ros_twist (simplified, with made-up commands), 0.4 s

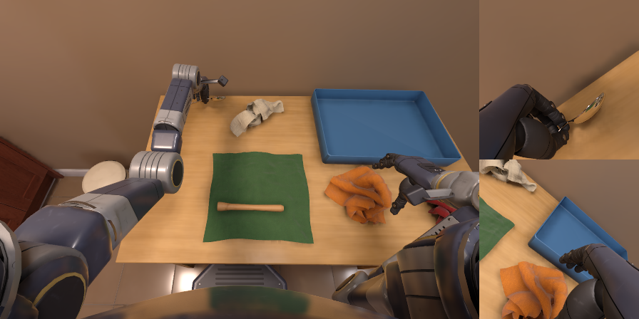R 304 -361 1036, 0 0 -100, 100 0 0, 96, tips 15 -12 123, 21 106 124, 4 106 125, -13 107 122, -28 104 102. L 727 136 909, 2 0 -100, -100 0 -2, 0, tips 16 -43 123, 21 -54 125, 4 -52 124, -13 -49 121, -28 -51 110. Base. Head 0 60. Camera 100 -1 1522, 50 0 -87, 0 -100 0

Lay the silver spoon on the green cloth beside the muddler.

right_twist: {linear: {x: 0.000, y: 0.000, z: 0.000}, angular: {x: 0.00, y: 0.00, z: 0.00}}
right_gripper: {position: 0.096}
right_thumb: {thumb_x: 0.000, thumb_y: 0.000, thumb_z: 0.000}
right_index: {index_x: 0.000, index_y: 0.000, index_z: 0.000}
right_middle: {middle_x: 0.000, middle_y: 0.000, middle_z: 0.000}
right_ring: {ring_x: 0.000, ring_y: 0.000, ring_z: 0.000}
right_little: {little_x: 0.000, little_y: 0.000, little_z: 0.000}
left_twist: {linear: {x: -0.002, y: 0.001, z: 0.006}, angular: {x: 0.00, y: 0.00, z: 0.00}}
left_gripper: {position: 0.000}
left_thumb: {thumb_x: 0.000, thumb_y: 0.000, thumb_z: 0.000}
left_index: {index_x: 0.000, index_y: 0.000, index_z: 0.000}
left_middle: {middle_x: 0.000, middle_y: 0.000, middle_z: 0.000}
left_ring: {ring_x: 0.000, ring_y: 0.000, ring_z: 0.000}
left_little: {little_x: 0.000, little_y: 0.000, little_z: 0.000}
cmd_vel: {linear: {x: 0.000, y: 0.000}, angular: {z: 0.000}}
head: {pan: 0.00, tilt: 0.00}
